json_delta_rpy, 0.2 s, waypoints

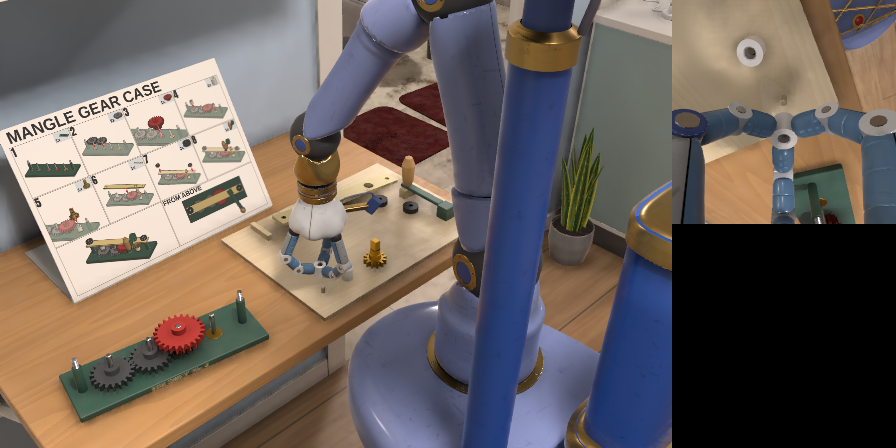R 373 35 53, 0 0 -100, -54 84 0, 15, tips 0 -15 131, 13 7 132, -14 7 132. Base. Camera -393 658 843, 62 -53 -58, -66 -75 -1

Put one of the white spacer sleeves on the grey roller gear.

{"arm": {"position": {"x": 2.0, "y": 11.6, "z": 18.8}, "rotation": {"roll": 0.0, "pitch": 0.2, "yaw": 0.0}, "grip": 0.00, "thumb": {"thumb_x": 0.0, "thumb_y": 4.4, "thumb_z": -2.3}, "index": {"index_x": -6.8, "index_y": -4.3, "index_z": -5.2}, "middle": {"middle_x": 7.9, "middle_y": -3.7, "middle_z": -4.5}}, "base": {"forward": 0.1, "left": 0.1, "turn_left": 0.0}}
